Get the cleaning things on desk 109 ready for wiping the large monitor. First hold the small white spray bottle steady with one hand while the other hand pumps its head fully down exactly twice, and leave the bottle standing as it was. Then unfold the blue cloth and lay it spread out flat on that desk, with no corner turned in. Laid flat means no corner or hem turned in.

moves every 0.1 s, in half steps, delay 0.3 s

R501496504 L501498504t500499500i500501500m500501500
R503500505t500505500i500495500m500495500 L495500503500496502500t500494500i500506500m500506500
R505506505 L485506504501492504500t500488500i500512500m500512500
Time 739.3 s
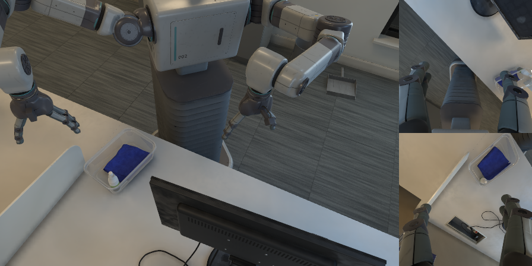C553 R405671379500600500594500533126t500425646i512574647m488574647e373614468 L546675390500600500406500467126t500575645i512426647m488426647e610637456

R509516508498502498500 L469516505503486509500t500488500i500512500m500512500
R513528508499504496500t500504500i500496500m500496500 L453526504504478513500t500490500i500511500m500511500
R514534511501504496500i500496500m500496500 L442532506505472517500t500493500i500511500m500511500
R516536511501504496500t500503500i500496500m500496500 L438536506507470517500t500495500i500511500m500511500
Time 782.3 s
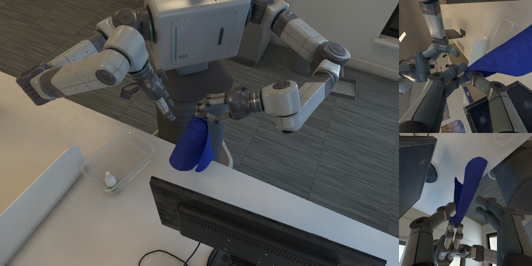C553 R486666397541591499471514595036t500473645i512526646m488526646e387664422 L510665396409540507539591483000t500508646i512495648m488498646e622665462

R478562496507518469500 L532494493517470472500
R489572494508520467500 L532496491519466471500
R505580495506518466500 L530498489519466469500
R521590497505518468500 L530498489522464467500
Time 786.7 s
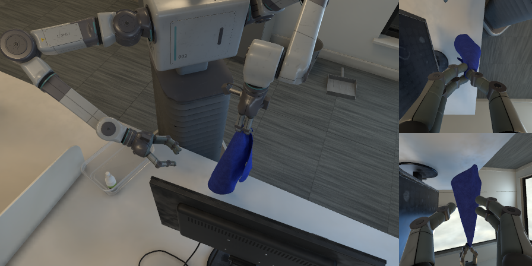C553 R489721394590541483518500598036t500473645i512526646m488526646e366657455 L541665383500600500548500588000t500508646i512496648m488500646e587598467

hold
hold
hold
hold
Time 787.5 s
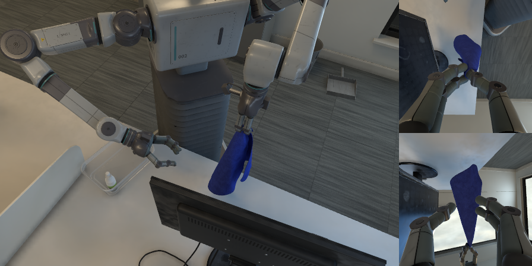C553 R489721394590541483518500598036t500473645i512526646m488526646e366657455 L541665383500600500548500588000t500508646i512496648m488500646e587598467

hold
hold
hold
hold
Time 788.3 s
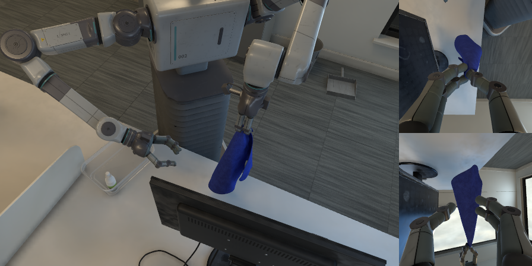C553 R489721394590541483518500598036t500473645i512526646m488526646e366657455 L541665383500600500548500588000t500508646i512496648m488500646e587598467

hold
hold
hold
hold
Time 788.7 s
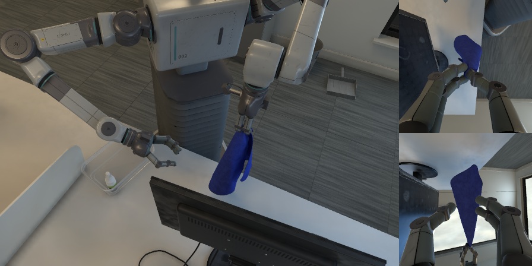C553 R489721394590541483518500598036t500473645i512526646m488526646e366657455 L541665383500600500548500588000t500508646i512496648m488500646e587598467

hold
L502498502500504500500
L502498502500512500500
L499498504500520500500
L501496504500528500500
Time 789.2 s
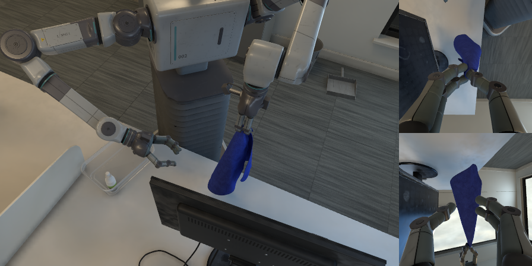C553 R489721394590541483518500598036t500473645i512526646m488526646e366657455 L541665383500600500548500588000t500508646i512496648m488500646e587598467

L501496504500536500500
L501498504500540500500
L502498502500548500500
L502498502500556500500
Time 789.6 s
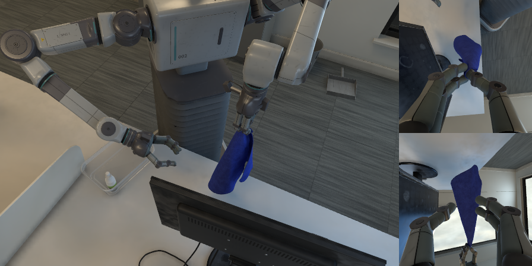C553 R489721394590541483518500598036t500473645i512526646m488526646e366657455 L541665383500600500562500578000t500508646i512496648m488499646e587599467

L501498504500560500500
L501496504500562500500
L502496502500564500500
L502498502500562500500e503512492
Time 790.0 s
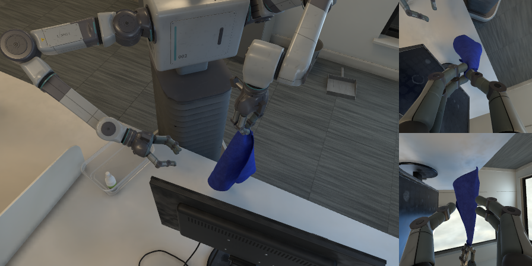C553 R489721394590541483518500598036t500473645i512526646m488526646e366657455 L541666383500600500590500544000t500508646i512496648m488500646e590602465

L501498504500562500500
L501496504500564500500
L501496504500564500500
L501498504500564500500
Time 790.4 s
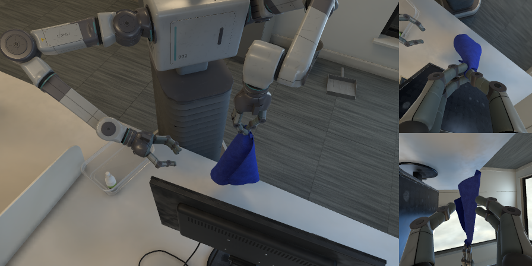C553 R489721394590541483518500598036t500473645i512526646m488526646e366657455 L541665383500600500600500503000t500508646i512496648m488500646e592604464

L502498502498564500500
L502496502500562500500m500510495
L501496504500564500500
L501498504500562500500
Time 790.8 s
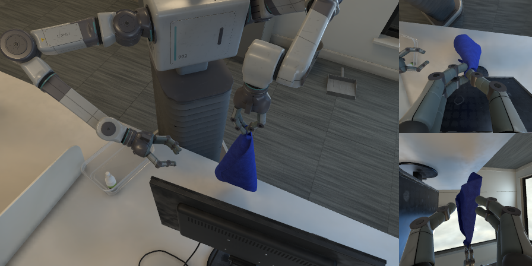C553 R489721394590541483518500598036t500473645i512526646m488526646e366657455 L541665383500600500590500456000t500508646i512496648m488500646e593607463

L501498504500556500500e499508494
L502498502500550500500
L502496502498542500500
L501496504500534500500
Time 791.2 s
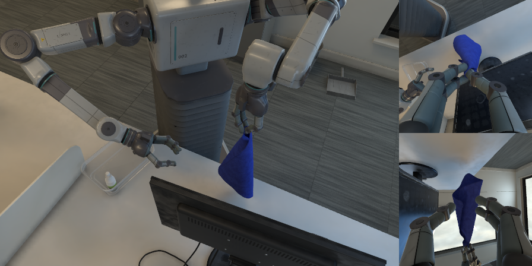C553 R489721394590541483518500598036t500473645i512526646m488526646e366657455 L541666383500600501557500418000t500508646i512496648m488500646e595609461

L501496504500530500500
L502498502500528500500
L502498502500520500500
L501496504500514500500
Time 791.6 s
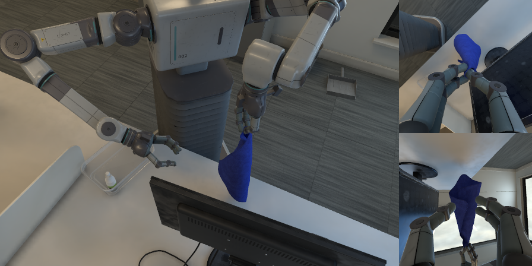C553 R489721394590541483518500598036t500473645i512526646m488526646e366657455 L541665383500600500531500405000t500508646i512496648m488500646e596611461

hold
hold
hold
L502498502
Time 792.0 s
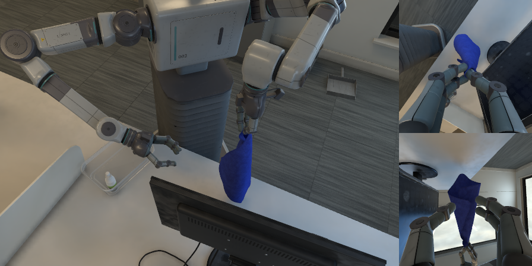C553 R489721394590541483518500598036t500473645i512526646m488526646e366657455 L541665383500600500520500402000t500508646i512496648m488500646e596611460

hold
hold
hold
hold
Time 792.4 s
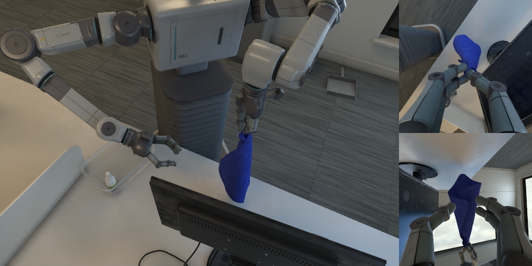C553 R489721394590541483518500598036t500473645i512526646m488526646e366657455 L541665383500600500520500402000t500508646i512496648m488500646e596611460

hold
hold
hold
hold
hold
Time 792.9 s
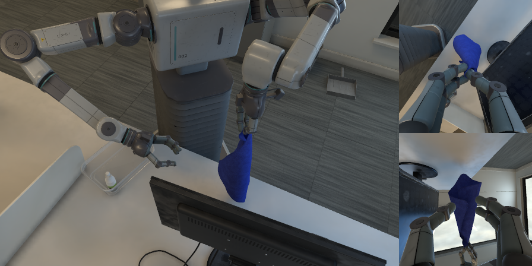C553 R489721394590541483518500598036t500473645i512526646m488526646e366657455 L541665383500600500520500402000t500508646i512496648m488500646e596611460

hold
hold
hold
hold
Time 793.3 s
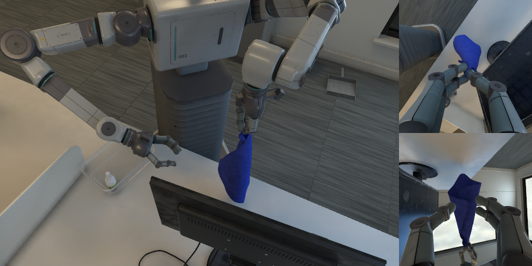C553 R489721394590541483518500598036t500473645i512526646m488526646e366657455 L541665383500600500520500402000t500508646i512496648m488500646e596611460

hold
hold
R506496499t500503500i500497500m500497500 L501496504500494502500
R513496498t500502500i500499500m500498500 L501496504500486502500
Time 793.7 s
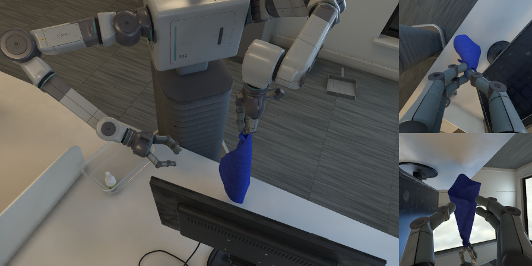C553 R489721394590541483518500598036t500473645i512526646m488526646e366657455 L541665383500600500520500402000t500508646i512496648m488500646e596611460

R521496495500502500500t500507498i500495499m500495499 L502498502500476500500
R530496491t500499500i500500501m500500501 L502498502500468500500
R535494488500502500500t500505499i500495499m500496499 L501496504500462500500
R537494488500504500500t500499501i500499500m500499500 L501496504500460500500
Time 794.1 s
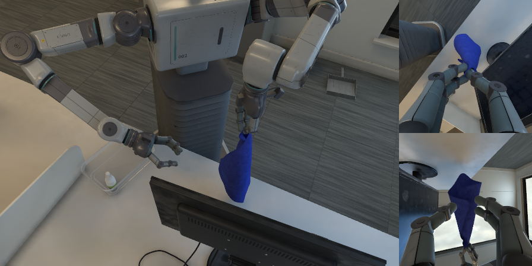C553 R491720393590541483519500598031t500476645i512524646m488524646e367659453 L541665383500600501530501405000t500508646i512496648m488500646e596611461

R536494490t500504499i500496499m500496499 L501498504498460500500e490492500
R537496488498504500500t500498501i500501501m500501501 L501498504498458500500
R536496490m500501501 L502496502500460500500
R536494490500502502500t500498501 L502498502500462500500
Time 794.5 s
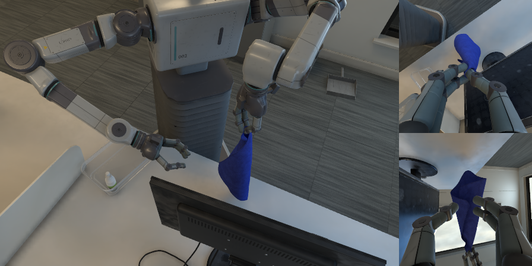C553 R499720390589540481521500598026t500478645i512521646m488521646e370664447 L541665383500600500557500418000t500507646i512496648m488500646e595609461

R535494488500502502500 L501498504500466500500
R537494488500502500500 L501496504500470500500
R534496490500504500500 L501496504500478500500
R532494491 L501498504500482500500
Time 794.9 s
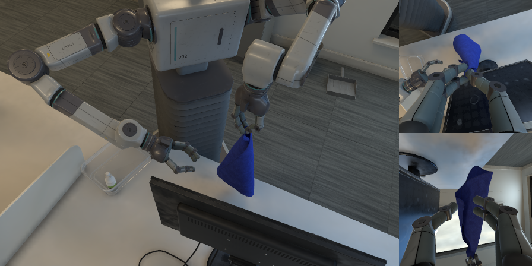C553 R506719387589541479523500597028t500477645i512522647m488522647e373667442 L541665383500600500576500435000t500507646i512496648m488500646e595608462

R526494492 L501498504500484500500
R517496495 L502496502500486500500
L502496502500488500500
L501496504500492500500
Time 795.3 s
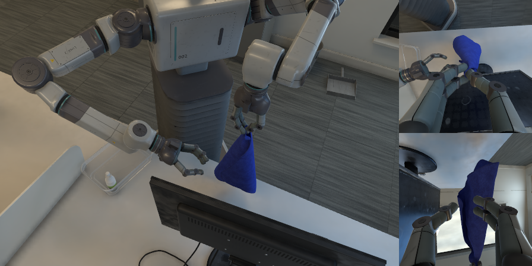C553 R513719384589541477525500597028t500477645i512522647m488522647e377669435 L541665383500600500586500449000t500507646i512496648m488500646e594607462

hold
hold
hold
hold
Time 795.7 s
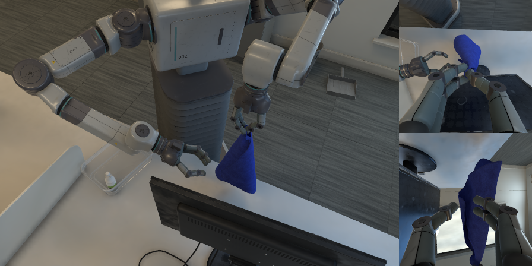C553 R514719383589541477525500597028t500477645i512522647m488522647e379669433 L541665383500600500589500455000t500507646i512496648m488500646e594607462

hold
hold
hold
hold
hold
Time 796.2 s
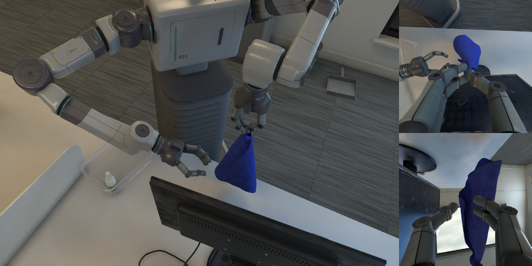C553 R514719383589541477525500597028t500477645i512522647m488522647e379669433 L541665383500600500589500455000t500507646i512496648m488500646e594607462

hold
R510496500500502500500
R521496493
R530496489
R537496484 L502498502
R539496486
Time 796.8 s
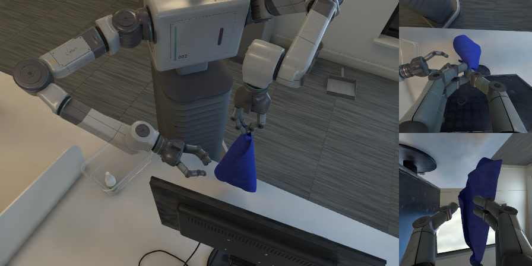C553 R516719383588541477525500597028t500477645i512522647m488522647e380669431 L541665384500600500589500455000t500507646i512496648m488500646e594607462

R535496488
R532496489
R528498489
R528498491
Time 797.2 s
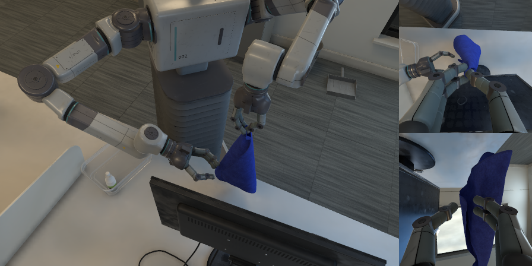C553 R522719380588541477525500597028t500477645i512522647m488522647e385669426 L541665383500600500589500455000t500507646i512496648m488500646e594607462

R526498490
R523498494
R515498496
R508496499
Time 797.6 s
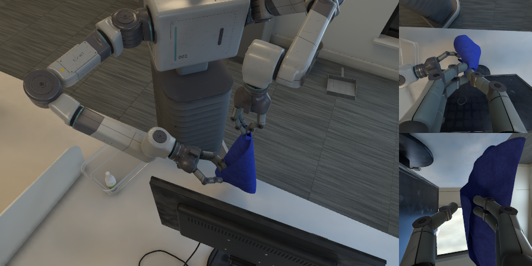C553 R528719377588541477525500597028t500477645i512522647m488522647e391669420 L541665383500600500589500455000t500507646i512496648m488500646e594607462

hold
hold
hold
hold
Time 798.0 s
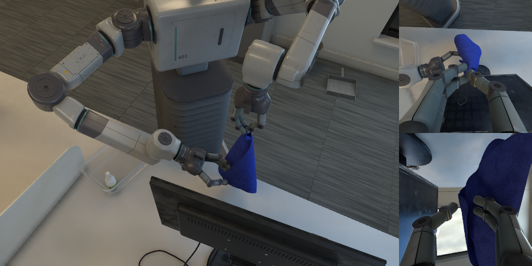C553 R532719375588541477525500597028t500477645i512522647m488522647e394669418 L541665383500600500589500455000t500507646i512496648m488500646e594607462

hold
hold
hold
hold
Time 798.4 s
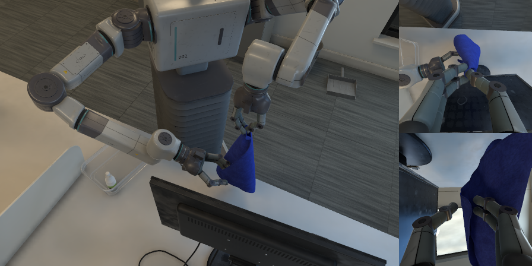C553 R532719375588541477525500597028t500477645i512522647m488522647e394669418 L541665383500600500589500455000t500507646i512496648m488500646e594607462

hold
hold
hold
Rt500504500i500495500m500495500
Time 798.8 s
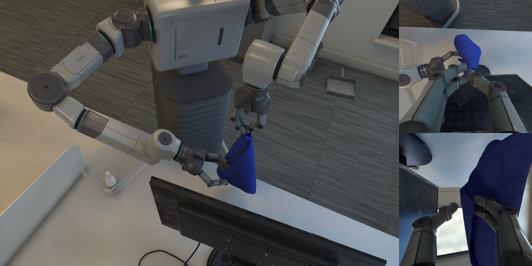C553 R532719375588541477525500597028t500477645i512522647m488522647e394669418 L541665383500600500589500455000t500507646i512496648m488500646e594607462

Ri500494500m500494500
Rt500505501
Rt500504500i500494499m500494499
Rt500505500i500494500m500494500
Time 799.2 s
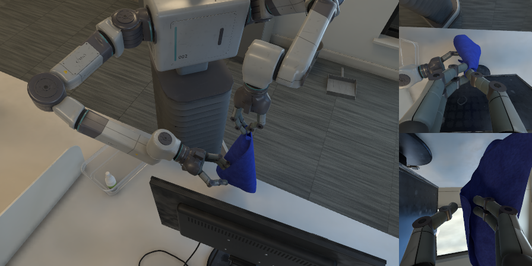C553 R532719375588541477525500597025t500479645i512520647m488520647e394669418 L541665383500600500589500455000t500507646i512496648m488500646e594607462

Rt500506500i500495500m500495500
Rt500505500i500495500m500495500
Rt500505500i500494500m500495500
Rt500505500i500495500m500495500
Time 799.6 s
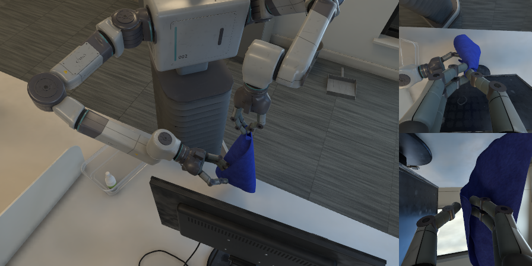C553 R532719375588541477525500597012t500484646i512513647m488513647e394669418 L541665383500600500589500455000t500507646i512496648m488500646e594607462

Rt500505500i500495500m500495500
Rt500505500i500494500m500494500
Rt500505500i500494500m500494500
Rt500506499i500493499m500494499
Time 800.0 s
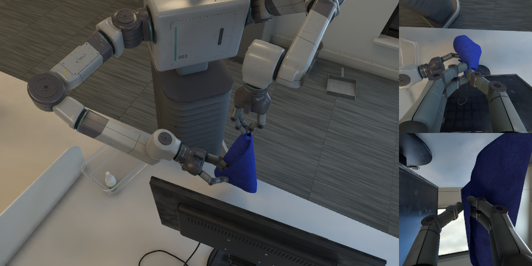C553 R532719375588541477525500597002t500490646i512508647m488509647e394669418 L541665383500600500589500455000t500507646i512496648m488500646e594607462

Rt500505498i500495498m500496498
Rt500512494i500490495m500490495
Rt500518491i500485493m500486493
Rt500520490i500484492m500484493
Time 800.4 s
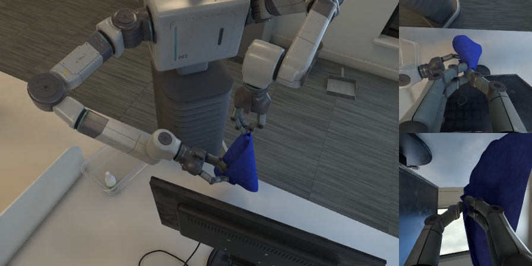C553 R532719375588541477525500597000t500491647i512505648m488506648e394669418 L541665383500600500589500455000t500507646i512496648m488500646e594607462

hold
hold
hold
hold
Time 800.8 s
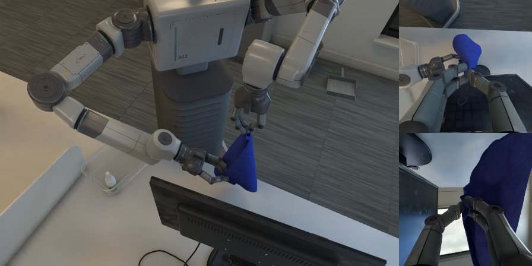C553 R532719375588541477525500597000t500493646i512505648m488505647e394669418 L541665383500600500589500455000t500507646i512496648m488500646e594607462

hold
hold
hold
hold
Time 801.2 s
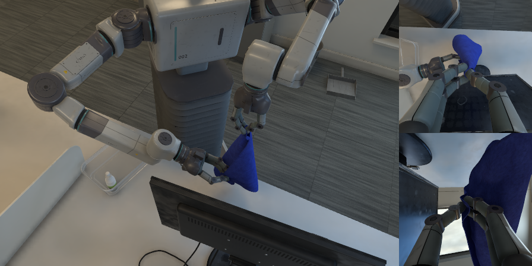C553 R532719375588541477525500597000t500493646i512505648m488505648e394669418 L541665383500600500589500455000t500507646i512496648m488500646e594607462

hold
hold
hold
hold
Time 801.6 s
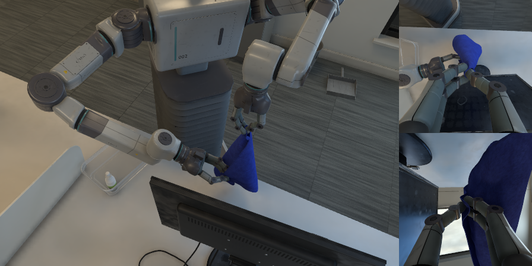C553 R532719375588541477525500597000t500493646i512505648m488505648e394669418 L541665383500600500589500455000t500507646i512496648m488500646e594607462

hold
hold
hold
hold
hold
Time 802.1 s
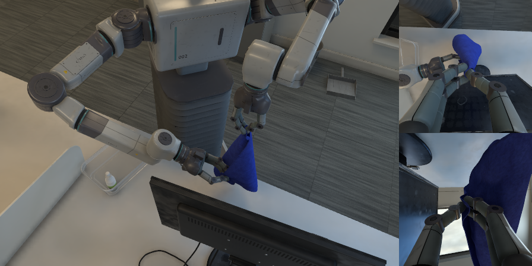C553 R532719375588541477525500597000t500493646i512505648m488505648e394669418 L541665383500600500589500455000t500507646i512496648m488500646e594607462

Re504514499
Re504520501
Re504524503
Re501526506
Re501530508
R501494506e501528508 L501498504500498502500
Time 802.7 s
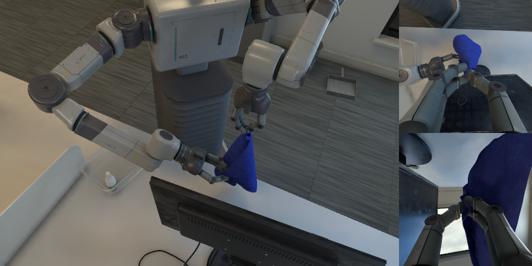C553 R532719375588540476526500597000t500493646i512505648m488505648e394672418 L541665383500600500589500455000t500507646i512496648m488500646e594607462

R492492511501500504500e495504505 L503498505500494502500
R483486519503502509500 L503496505500486500500
R466476533504502513500 L503496505498476500500
R452468543505502517500 L505498505498468500500e491492503
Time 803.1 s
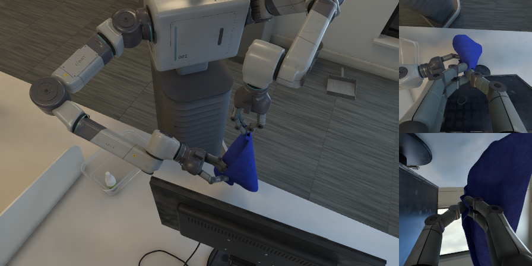C553 R531719375588541477526500597000t500493646i512505648m488505648e393676420 L541665383499600500590501456000t500507646i512496648m488500646e594607463

R443464549507504521500 L507496505500462500500
R440464553508504524500 L505496505500460500500
R440464553508504524500 L505498505500460500500
R445464551508502526500 L505500507500460500500
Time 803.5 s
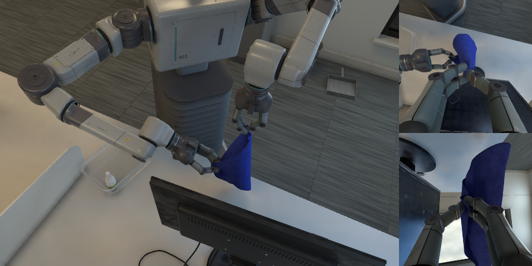C553 R522714382583551476528500596000t500493646i512505648m488505648e387666423 L542665384500600500597500475000t500507646i512496648m488500646e594606464

R451460552509502528500 L508502512502460500500
R461460552511504530500 L509506516504462501500
R469458552513504533500 L509510520504462501500
R476456549512504535500 L511512520504462501500e516508499
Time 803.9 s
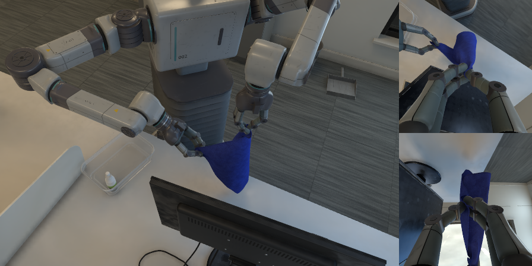C553 R508706394570568477531500595000t500493646i512504648m488504648e377658433 L543666385500600500600500509000t500507646i512496648m488500646e593604465

R477456549512504535500 L510514522504462501500e517510497
R477456551512504535500 L510514522504462501500e512504502
R477460549514506535500 L508514524504462499500
R479460549514506535500e537464460 L510512526504464499500
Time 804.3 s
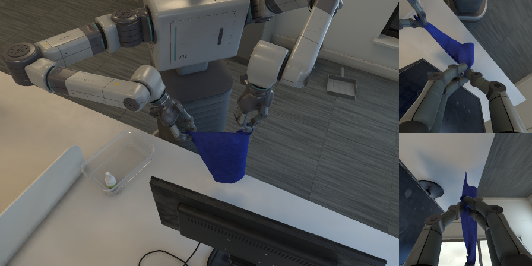C553 R501698404550585482535500594000t500493646i512504647m488504648e379653431 L545669389499600503593500537000t500507646i512496648m488500646e597604466

R485466550517504533500 L513518531506466501500
R495474554517502531500 L516522535506468501500
R504484558521502532500 L522528540506472499500
R513490557521502530500 L523528544506474499500
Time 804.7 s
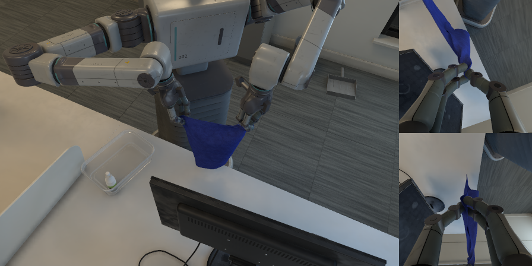C553 R496691413530595488538500592000t500493646i512504647m488504648e385648425 L546672393498600506581498558000t500507646i512496648m488500646e598603468

R517494558524502528500e572466457 L523532546506476501500
R515494557524502526500 L524532549506478501500
R515496557522502526500 L524530549504480499500
R515500555520502524500 L523530546504482499500e514490523
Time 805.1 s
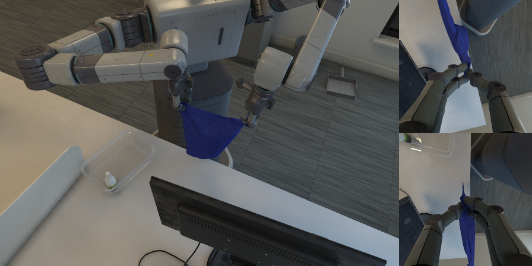C553 R497688426507600503540494591000t500493646i512504647m488504648e398642415 L550679402497599510567494574000t500507646i512496648m488500646e603602472

R516506549517502519500 L521526544504486499500e506484523
R515510543514502513500 L520520540502492498500e504484523
R513512541511500508500 L518518538e507488521
R510514534508500503500 L517516533e509494518
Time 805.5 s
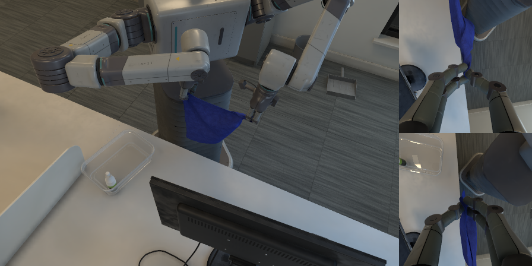C553 R500689439487597520544487589000t500493646i512504647m488504647e416637407 L555687413495599514554491583000t500507646i512496648m488500646e609599479

R508510526506500503500 L514510523e508498512
R505506517 L509506516e505500505
R503502509502500500500 Le502500500
L502498502
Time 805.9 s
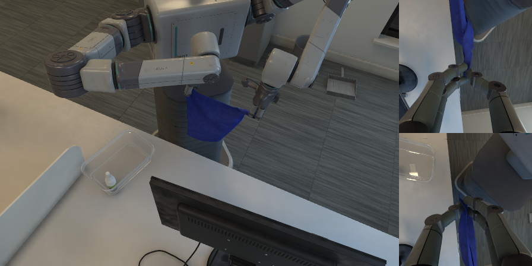C553 R502691445483595526545484588000t500493646i512504647m488504647e422638404 L558691419495599514553491584000t500507646i512496648m488500646e610597483

hold
hold
hold
hold
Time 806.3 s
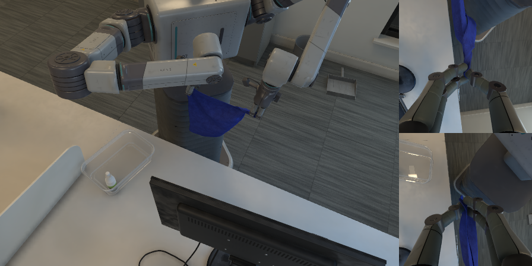C553 R503692447482595527545483588000t500493646i512504647m488504647e424638404 L559692420495599514553491584000t500507646i512496648m488500646e611597484

hold
hold
hold
hold
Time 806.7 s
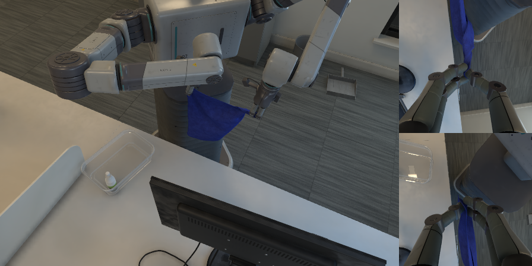C553 R503692447482595527545483588000t500493646i512504647m488504647e424638404 L559692420495599514553491584000t500507646i512496648m488500646e611597484

hold
hold
hold
hold
